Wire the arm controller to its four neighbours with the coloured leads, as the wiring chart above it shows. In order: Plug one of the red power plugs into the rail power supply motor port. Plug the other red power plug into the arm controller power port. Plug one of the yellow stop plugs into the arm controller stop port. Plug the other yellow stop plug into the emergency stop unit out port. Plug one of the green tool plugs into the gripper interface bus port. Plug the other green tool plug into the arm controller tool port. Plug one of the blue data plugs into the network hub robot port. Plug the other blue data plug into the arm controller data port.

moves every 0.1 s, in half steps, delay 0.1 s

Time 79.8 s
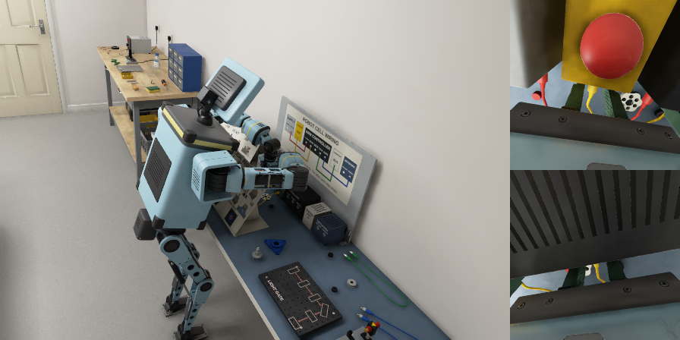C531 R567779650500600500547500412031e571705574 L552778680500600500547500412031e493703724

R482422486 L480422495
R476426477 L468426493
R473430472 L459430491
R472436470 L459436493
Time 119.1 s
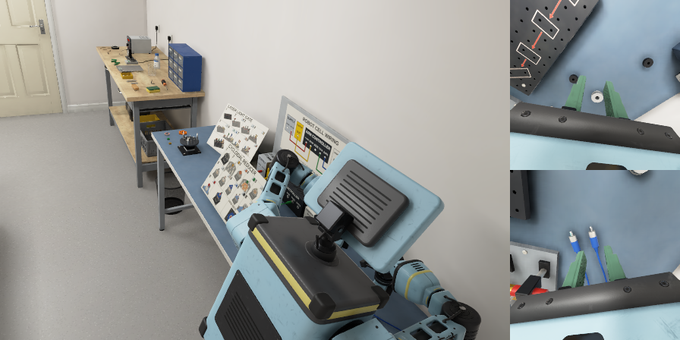C531 R646779478500600500558500581031e664705405 L613762518500600500553500585031e552681558

R500548500
R500538500
R500536500
R500522500
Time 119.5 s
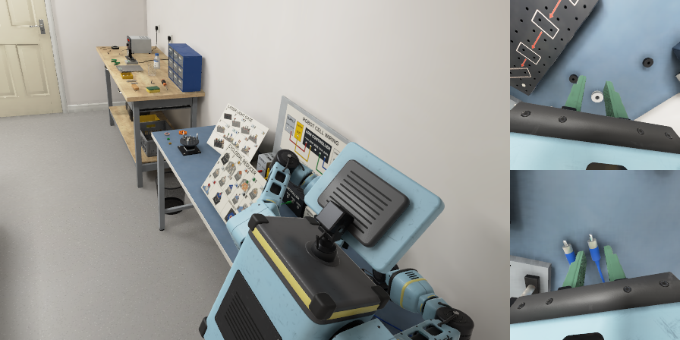C531 R646789478499600500558500582031e663712406 L613762518500600500553500585031e552681558

hold
L500500500
hold
R500506500500500500470
R500504500
R500500500
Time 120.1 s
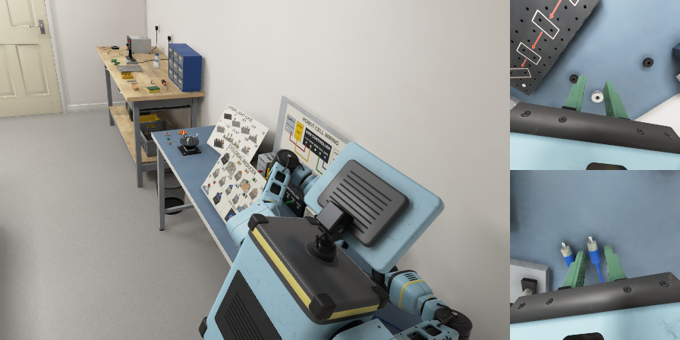C531 R646790478499600500558500582031e663713406 L613762518500600500553500585031e552681558

hold
hold
hold
R506456499e507468496
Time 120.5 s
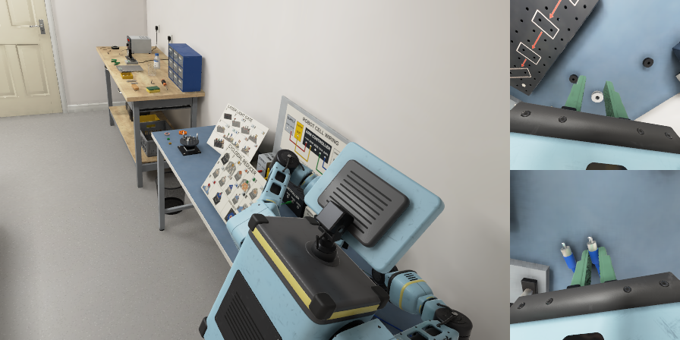C531 R646790478500600500558500582014e663713406 L613762518500600500553500585031e552681558

R516412496 L504502493
R541404490 L522508462500504500500
R563422481 L542516426500508500500
R581432476 L553520407500508500500e604498454
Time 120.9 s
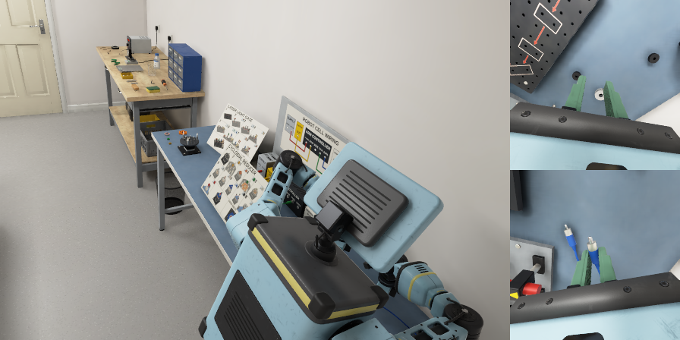C531 R651775477500600500557500582014e665705403 L615764512500600500554500584031e556681557

R587432475 L555522404502508500500e604496446
R587434475 L552520407500508500500e597504441
R587432475500500498500 L550520408500510500500e588510439
R587434475 L552520407500510498500e583516435
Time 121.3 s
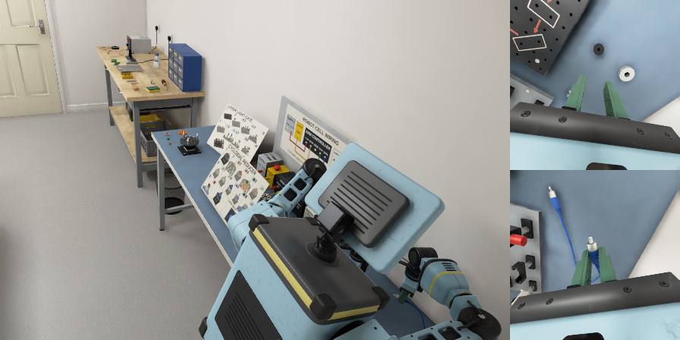C531 R670760471499600500557500582014e669698395 L627768492499600500559500581031e578681546

R581438478 L553520407500510498500e578518430
R550464486 L552522407500508500500e573522427
R517486496 L547518414500508500500e561522430
L528512446e535514457
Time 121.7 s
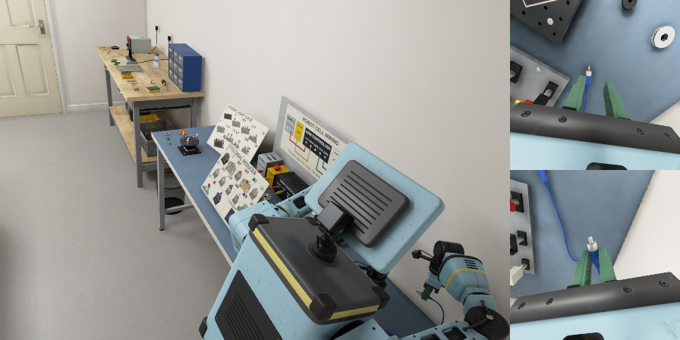C531 R683750468500600500557500582014e669693392 L638773472499600500565500576031e595685531

R498498500 L510502483
hold
L500500502
hold
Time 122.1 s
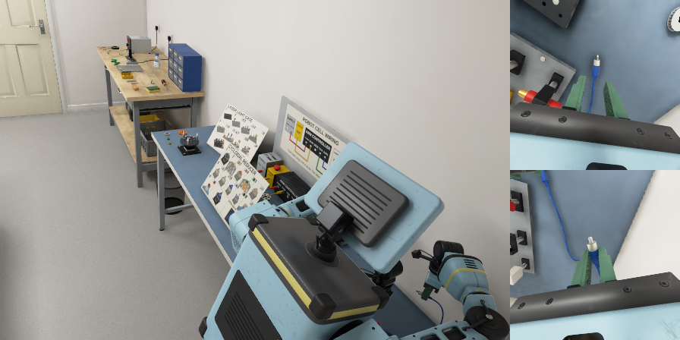C531 R683750468500600500557500582014e669692391 L640773468499600500566500575031e600687525

hold
L500500502
L501500504
hold
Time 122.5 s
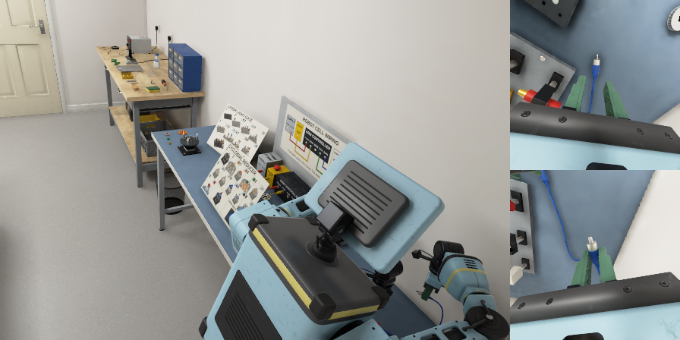C531 R683750468500600500557500582014e669692391 L640773468500600500566500575031e600687525

hold
hold
L498536500
L497570503
L497572503
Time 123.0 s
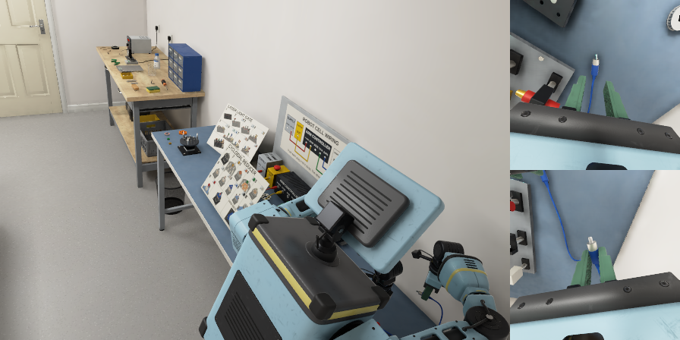C531 R683750468500600500557500582014e669692391 L640776468500600500566500575031e600688525

L498550500500500498500
L498538500
L498534500
L500522500
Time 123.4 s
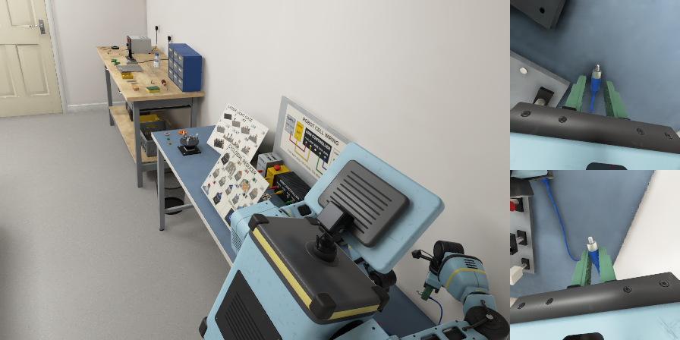C531 R683750468500600500557500582014e669692391 L640788468500600500566500576031e602696524

hold
hold
L500504500500500500470
L500500500
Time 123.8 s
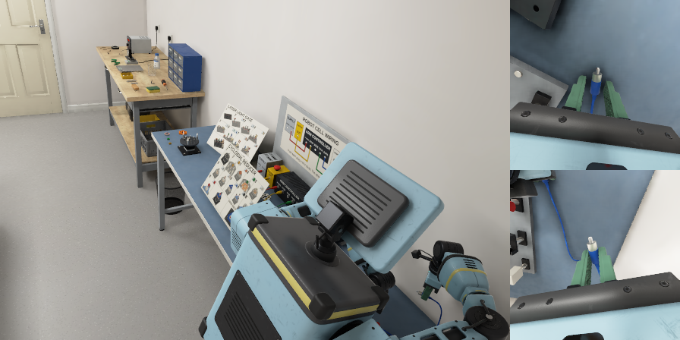C531 R683750468500600500557500582014e669692391 L640790468500600499566500576028e602698524

hold
hold
hold
hold
R500500500500502500500 L500454500
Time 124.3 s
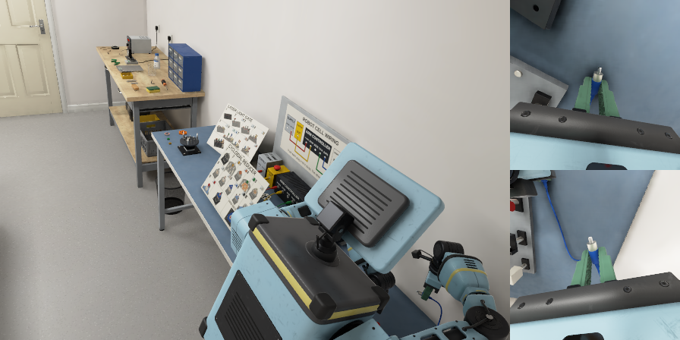C531 R683750468500600500557500582014e669692391 L640790468500600500566500576013e602698524

R499496496500506500500 L500408502500504500500e488438509
R499484486500524500500 L503390512500522502500
R497472472500548500500 L503398522500544502500
R496458458500572500500e506468455 L509400535500568502500
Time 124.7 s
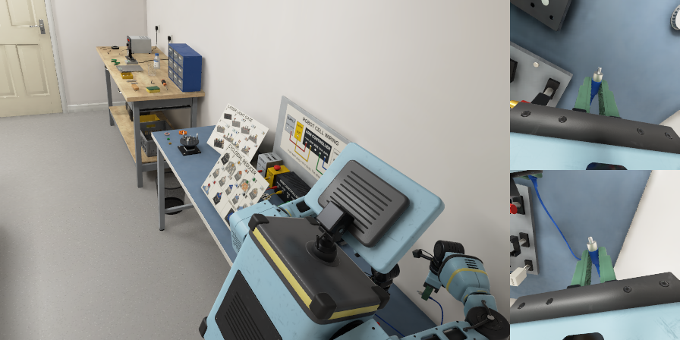C531 R683748466500600500564500577014e670692390 L640775469500600500571500571013e599688526

R494448448500588500500e504460448 L509402545501584504500
R493442444500596502500e501458444 L510402549501592504500
R492440442500598502500 L509402547500594502500
R494444442500598502500 L509404547501594504500
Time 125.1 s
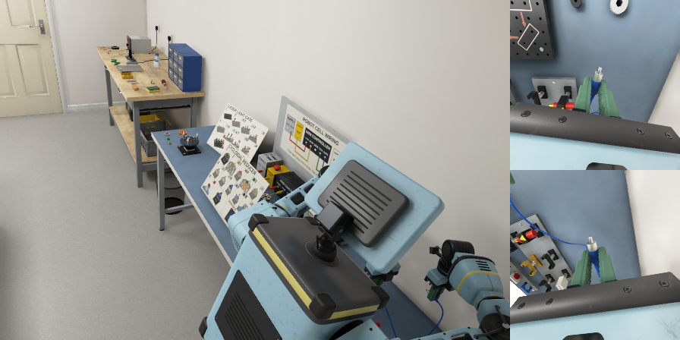C531 R682738456500600500596499527014e671684379 L642753478500600500598500520013e591678533

R494442442500598502500 L512402549501594504500
R494440442500600502500e489458445 L512402549499594502500
R493442444499598502500 L510404549499594502500
R493442444498600500500 L510402549500594502500
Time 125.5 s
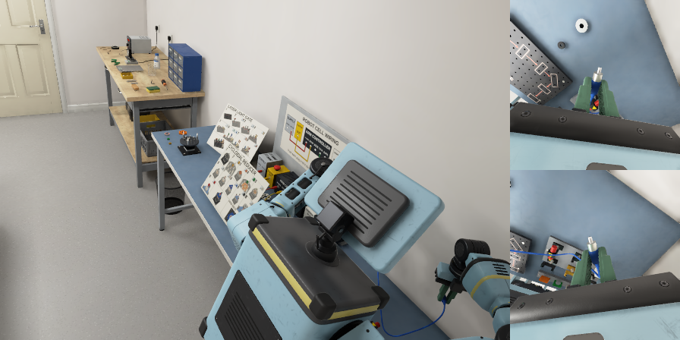C531 R681725443500600501590500456014e669677367 L644733489500600500588500453013e585674537

R495446448500592500500 L509410545500586502500
R498466466500556502500 L505446528500554502500
R499488486500522502500 L502480510
L502500501502504500500
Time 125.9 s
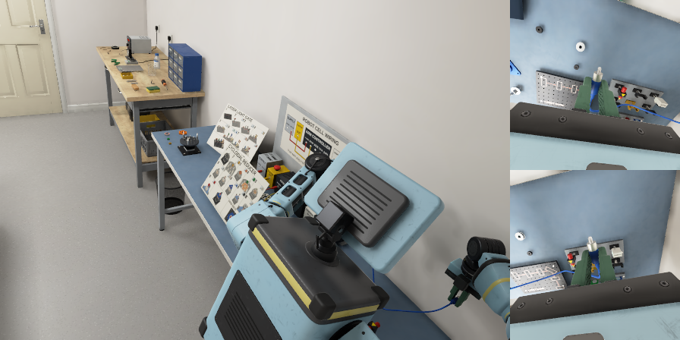C531 R679715433500600500548500412014e667671357 L646715497500600499548499412013e581671539

hold
hold
hold
hold
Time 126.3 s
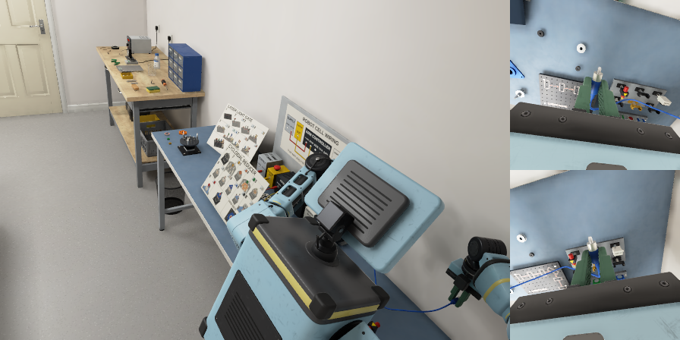C531 R679715433500600500546500411014e667671357 L646715498500600500546500411013e582671539

hold
hold
hold
hold
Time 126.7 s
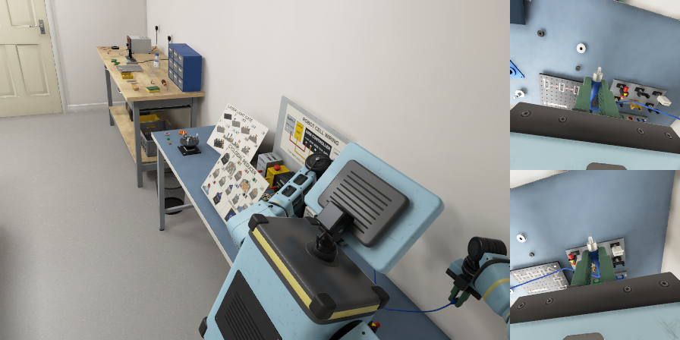C531 R679715433500600500546501411014e667671357 L646715498500600500547500411013e582671539

hold
B500502500
B500504500
B500507500
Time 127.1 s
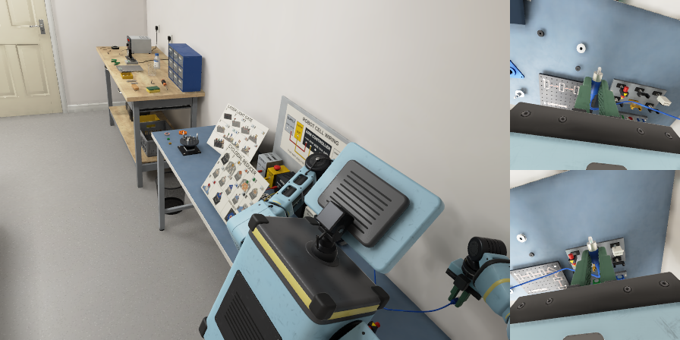C531 R679715433500600501547501411014e667671357 L646715498500600500547500411013e581671539

B500510500
B500513500
B500515500
B500517500
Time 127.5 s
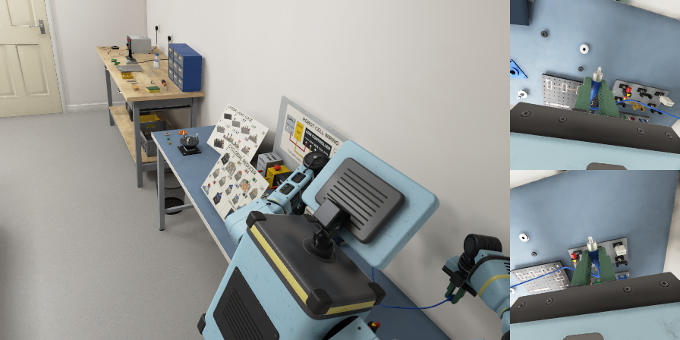C531 R678715437500600501547501411014e665671361 L644715501500600500547500411013e580671542

B500519500
B500522500
B500524500
B500526500
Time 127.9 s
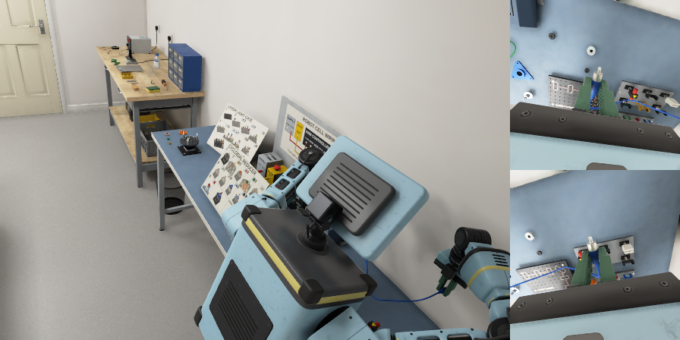C531 R674715444500600501547501411014e661671368 L640715508500600500547500411013e576671550

B500528500
B500530499
B500532499
B499533500
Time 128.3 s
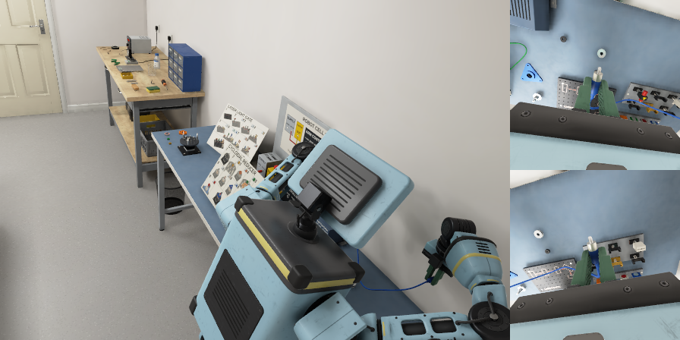C531 R668715454500600501546501411014e655671379 L635715519500600500546500411013e570671560

B499535500
B500536500
B500537500
B500538500
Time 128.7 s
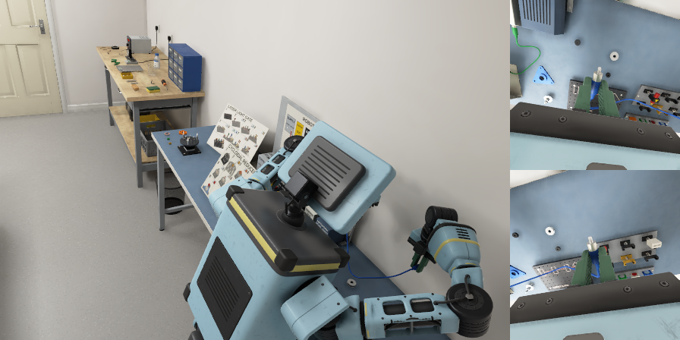C531 R661715467500600500546501411014e648671392 L628715532500600500546500411013e563671573

B500539500
B500540500
B500540499
B500540499
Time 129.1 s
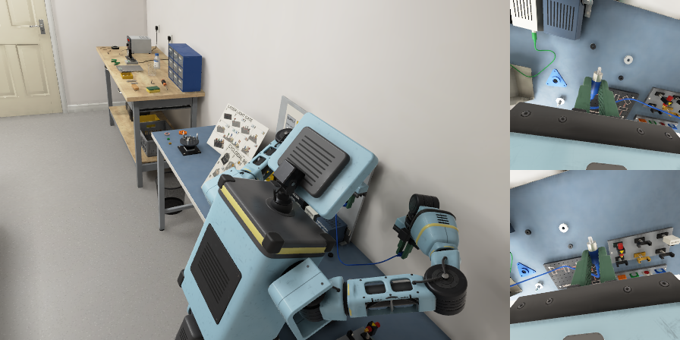C531 R653715482500600501546501411014e640671407 L620715547500600500546500411013e555671588

B500541500
B500541500
B499540500
B499539500
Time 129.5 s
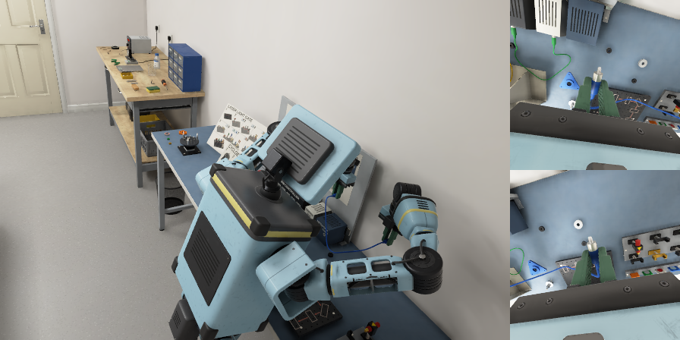C531 R645715498500600500546501411014e632671422 L612715562500600500546500411013e548671604

B500539500
L500500498 B500539499
B500538499
B500536500
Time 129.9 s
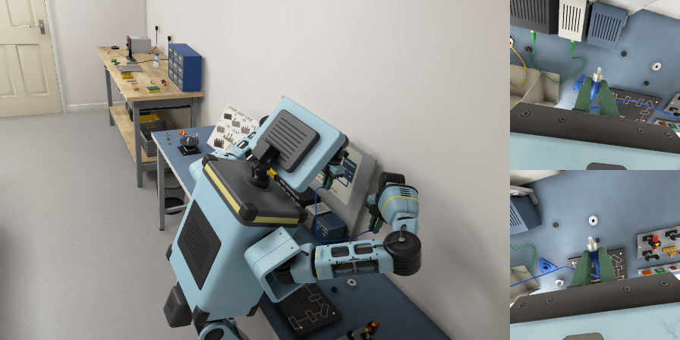C531 R637715512500600500546501411014e624671437 L604715577500600500546500411013e540671618

B500535500
B500534500
B500532500
B500530500
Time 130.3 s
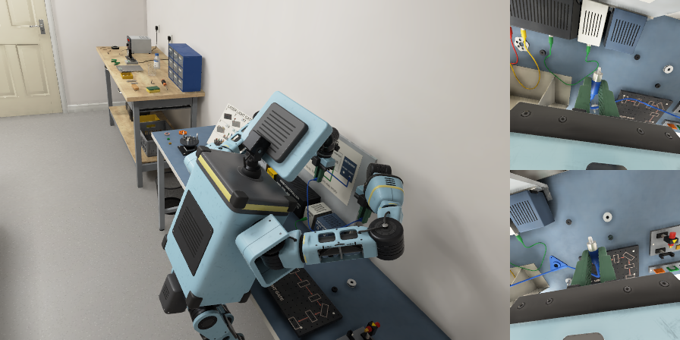C531 R630715526500600500546501411014e617671450 L597715591500600500546500411013e533671632

B500528500
B500526500
B500524500
B500522500
